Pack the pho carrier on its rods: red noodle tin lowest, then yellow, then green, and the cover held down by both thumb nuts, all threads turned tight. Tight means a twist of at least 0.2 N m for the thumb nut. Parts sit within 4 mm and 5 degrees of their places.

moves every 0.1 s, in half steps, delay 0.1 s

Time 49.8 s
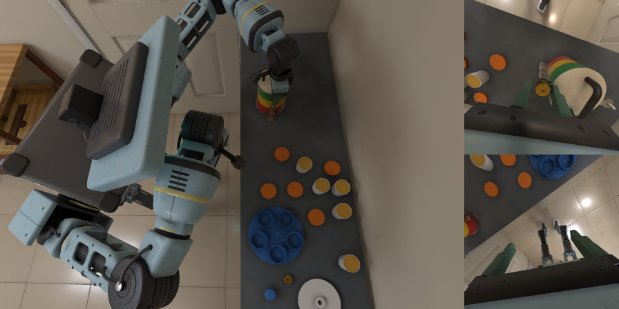C569 R478666306500600500464500407110e453622234 L528692377500600499482501598037e481635438

L500500500500382500500
L500498500500384500500
L500500500500384500500e500496498
L500500500500384500500
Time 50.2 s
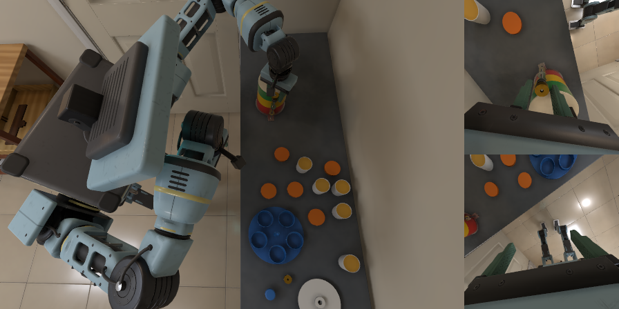C569 R478666306500600500464500407110e453622234 L528692377501600499413501548037e480632438

L500500500500384500500
L500498500500386500500
L500500502500384500500
L500500500500384500500e498496500
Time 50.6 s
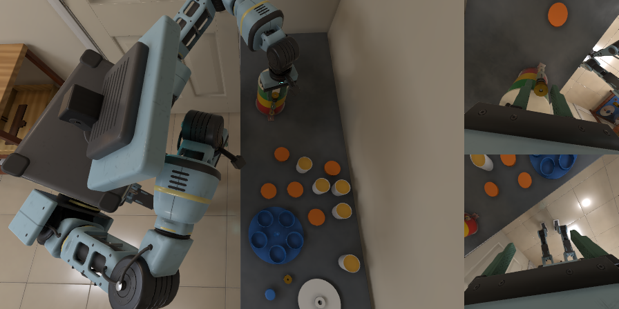C569 R478666306500600500464500407110e453622234 L528692377501600500407501462037e480631437

L500500500498384500500
L500502500498386500500
L500500500500384500500
L500500500500384500500
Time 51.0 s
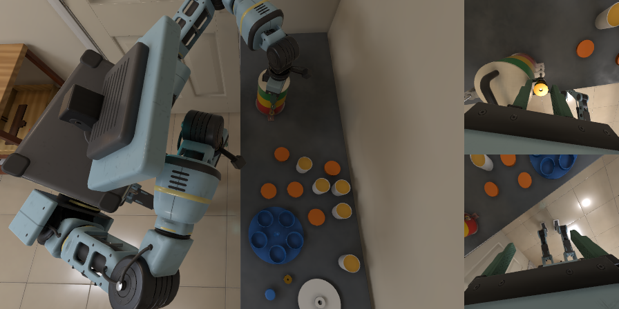C569 R478666306500600500464500407110e453622234 L528692378501600499471499404037e479629437

L500500500500384500500
L500500500500384500500
L500500500500384500500e498488496
L500500500498384500500
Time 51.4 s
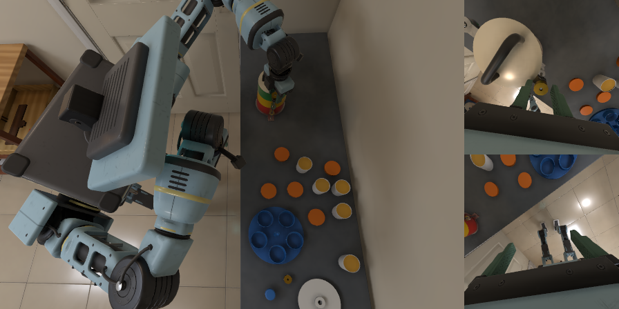C569 R478666306500600500464500407110e453622234 L528692377501600500556499417037e479625435

L500500502498384500500
L500498502500384500500
L500498500500390500500
L500500500500432500500
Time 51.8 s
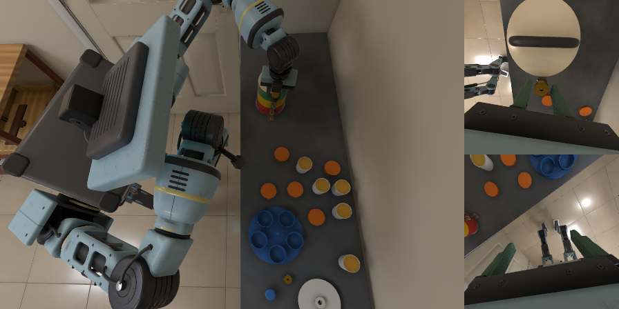C569 R478666306500600500464500407110e453622234 L528692378501600499600499491037e478622434

L500500500500478500500
hold
hold
L500500500500500500463
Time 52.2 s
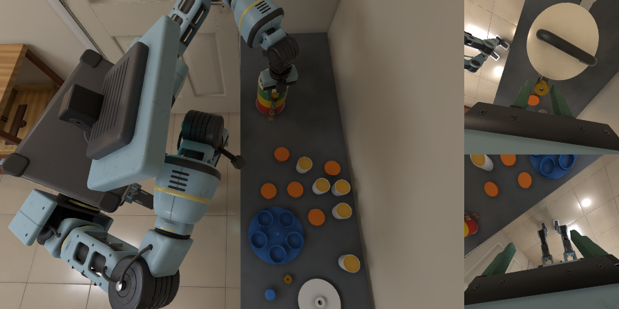C569 R478666306500600500464500407110e453622234 L528692378501600499598499521037e477620433

hold
hold
hold
L500500500500508500500
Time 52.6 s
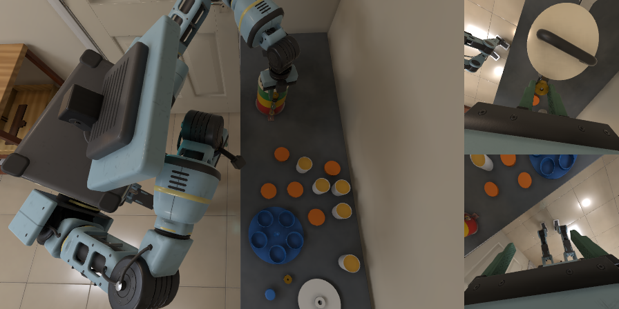C569 R478666306500600500464500407110e453622234 L528692378501600499598499521024e477620433

L500502500500548500500
L500502500500590500500
L500502500500608500500
L500502500500612500500
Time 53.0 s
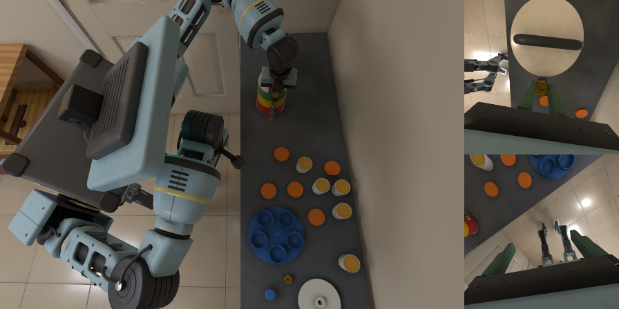C569 R478666306500600500464500407110e453622234 L528692378501600499597499475024e478622434

L500502500500608500500e507522508
L500502498500608500500
L500502498500610500500
L502502498500610500500
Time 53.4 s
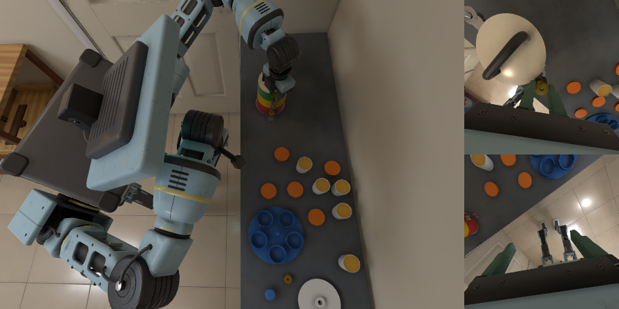C569 R478666306500600500464500407110e453622234 L528692378500600499546499411024e479626436

L502502498500610500500
L502502498500612500500
L502502498500610500500
L502502496500610500500e504516504
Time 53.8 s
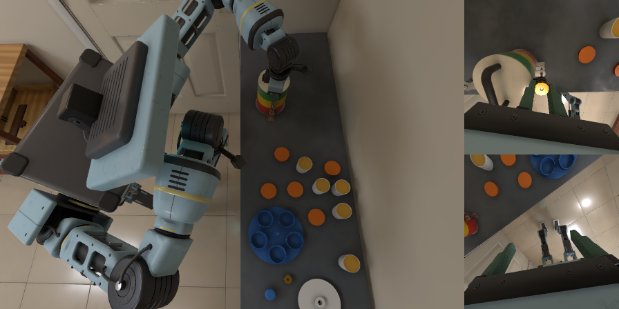C569 R478666306500600500464500407110e453622234 L528692378500600499474500403024e479628437

L502502496500612500500
L500502496500610500500
L500502496500610500500
L500502496498610500500
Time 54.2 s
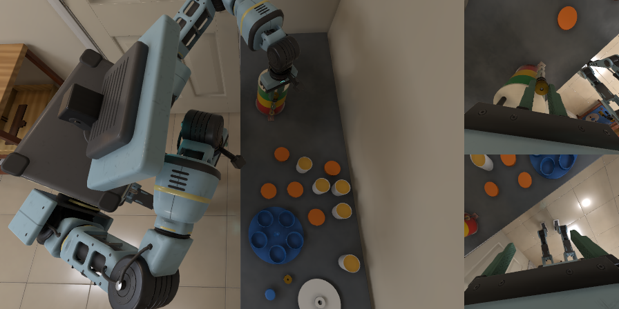C569 R478666306500600500464500407110e453622234 L528692378500600500406500465024e480631437

L500502496498610500500
L500502494500610500500
L500502494500612500500
L500502494498612500500
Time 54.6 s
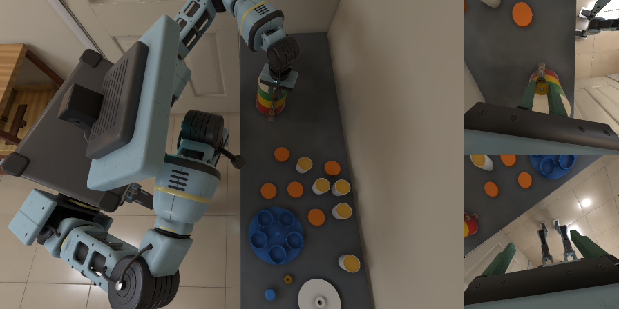C569 R478666306500600500464500407110e453622234 L528692378501600500412500547024e480632438

L500502496498610500500e502514504
L500502496498608500500
L498502496500610500500
L498502496500612500500
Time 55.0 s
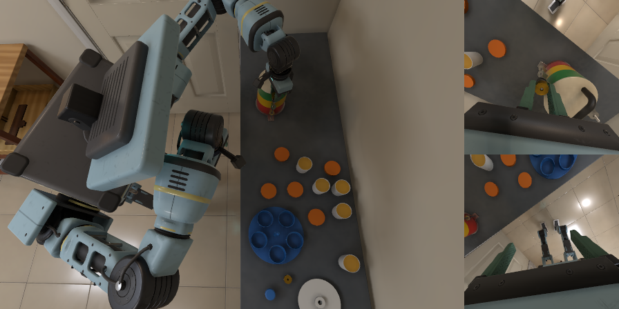C569 R478666306500600500464500407110e453622234 L529692378501600500476500597024e481634438

L500502496500610500500
L498502496500602500500
L498502496500564500500e502506500
hold
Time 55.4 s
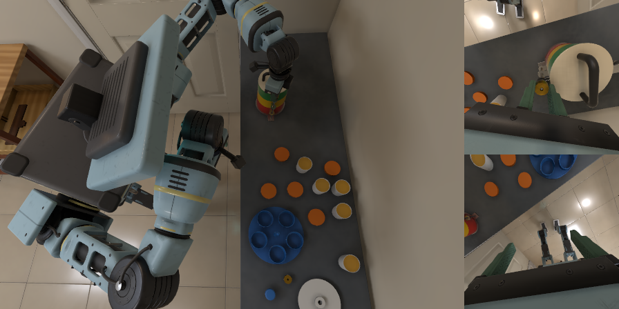C569 R478666306500600500464500407110e453622234 L529692378501600500551500586024e481635439

hold
hold
L500502496500482502513
L500502496500460502500
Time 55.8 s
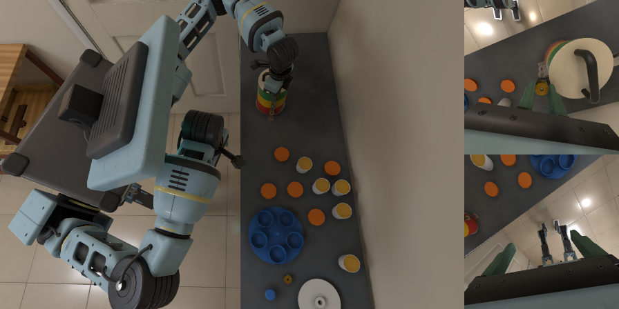C569 R478666306500600500464500407110e453622234 L529692378501600500553500585024e481636439

L500500498500426500500
L500498500500398498500e498500502
L500500500500388500500
L500502500500386500500
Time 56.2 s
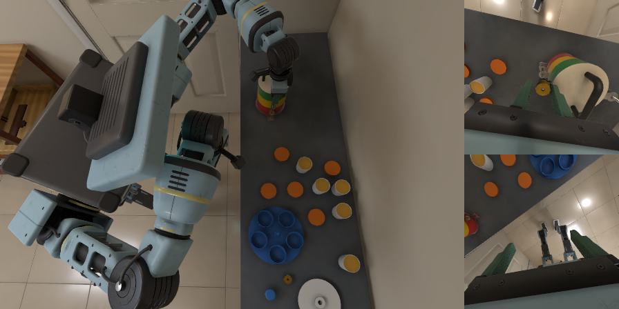C569 R478666306500600500464500407110e453622234 L528692377501600499494501600037e481635438

L500500500500382500500
L498500500500384500500
L500500500500384500500
L500500500500384500500e498496500
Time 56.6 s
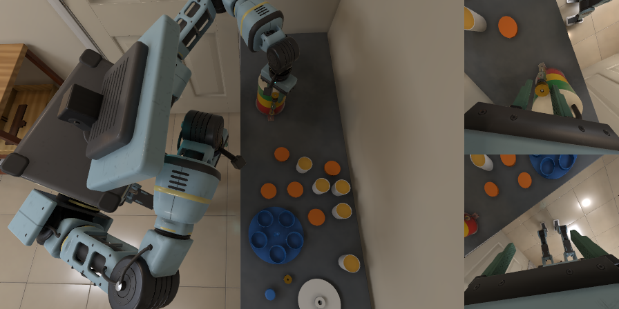C569 R478666306500600500464500407110e453622234 L528692377501600500418501558037e480633438

L500500502500384500500
L500500502500386500500
L500498500500384500500
L500500500500384500500e500494498
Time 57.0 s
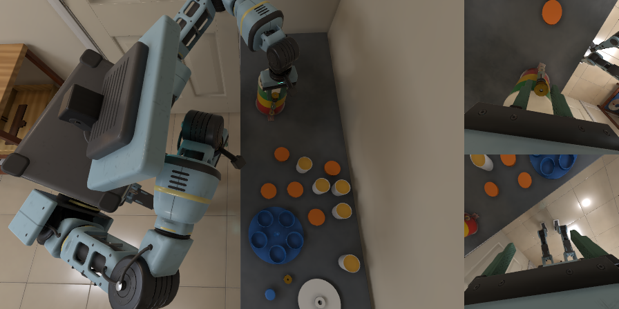C569 R478666306500600500464500407110e453622234 L528692378501600500404501473037e480632438

L500500500498384500500
L500500500498386500500
L500500500500384500500
L500500500500384502500
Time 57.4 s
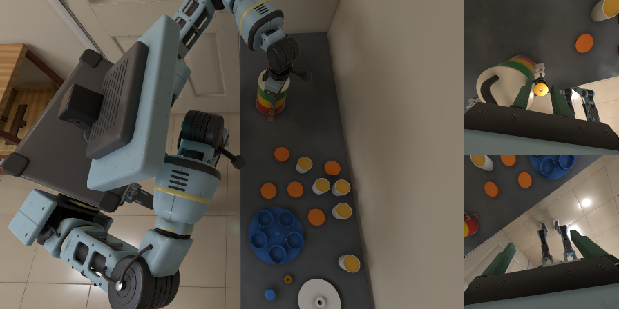C569 R478666306500600500464500407110e453622234 L528692378501600499460500408037e479630437

L500500500500384500500e498492498
L500500500500384500500
L500500500500384500500
L500500500500384500500
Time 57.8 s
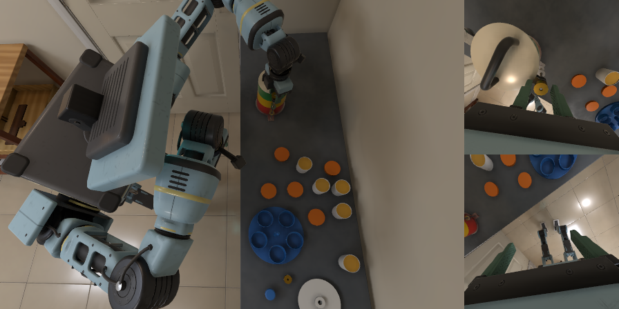C569 R478666306500600500464500407110e453622234 L528692378500600499547499412037e479627436

L500500500500386500500
L500500500500386500500
L500500500500384500500e496486496
L500500500500392500500
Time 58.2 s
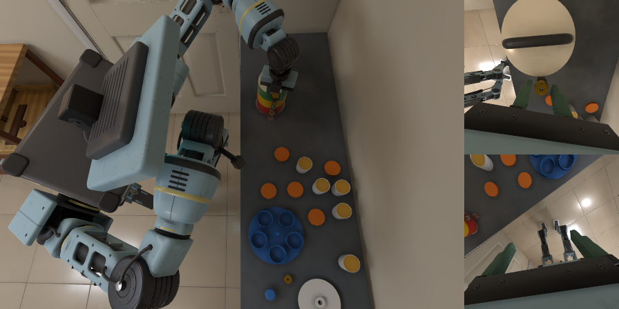C569 R478666306500600500464500407110e453622234 L528692377500600500598500480037e478623434

L500500502500432500500
L500500500500478500500
L500500500
hold
